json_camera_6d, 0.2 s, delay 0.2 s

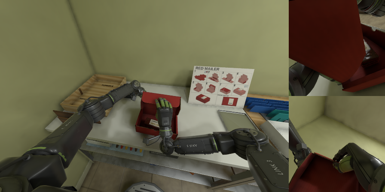R 72 32 534, -12 -66 74, 0 -75 -67, 3, tips 14 37 124, 21 52 125, 4 56 126, -14 57 125, -28 53 109. L 62 102 699, 15 82 55, -97 2 24, 96, tips 15 12 123, 21 -105 124, 4 -106 126, -13 -107 122, -28 -103 103. Base. Camera 579, 0 -75 -66
{"right": {"position": [0.072, 0.032, 0.534], "rotation": [-0.993, 0.081, -0.088, -0.001, -0.745, -0.667], "gripper": 0.003, "thumb": [0.014, 0.037, 0.124], "index": [0.021, 0.052, 0.125], "middle": [0.004, 0.056, 0.126], "ring": [-0.014, 0.057, 0.125], "little": [-0.028, 0.053, 0.109]}, "left": {"position": [0.062, 0.102, 0.699], "rotation": [-0.191, 0.574, -0.796, -0.970, 0.015, 0.244], "gripper": 0.096, "thumb": [0.015, 0.012, 0.123], "index": [0.021, -0.105, 0.124], "middle": [0.004, -0.106, 0.126], "ring": [-0.013, -0.107, 0.122], "little": [-0.028, -0.103, 0.103]}, "base": [0.000, 0.000, 0.000]}

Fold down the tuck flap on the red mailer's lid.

{"right": {"position": [0.071, 0.019, 0.514], "rotation": [-0.990, 0.010, -0.137, 0.054, -0.889, -0.454], "gripper": 0.030, "thumb": [0.015, 0.018, 0.124], "index": [0.021, 0.070, 0.125], "middle": [0.004, 0.074, 0.126], "ring": [-0.013, 0.076, 0.123], "little": [-0.028, 0.074, 0.109]}, "left": {"position": [0.062, 0.102, 0.700], "rotation": [-0.186, 0.580, -0.793, -0.970, 0.017, 0.241], "gripper": 0.096, "thumb": [0.016, 0.012, 0.123], "index": [0.021, -0.105, 0.125], "middle": [0.004, -0.106, 0.126], "ring": [-0.013, -0.107, 0.122], "little": [-0.028, -0.104, 0.102]}, "base": [0.000, 0.000, 0.000]}
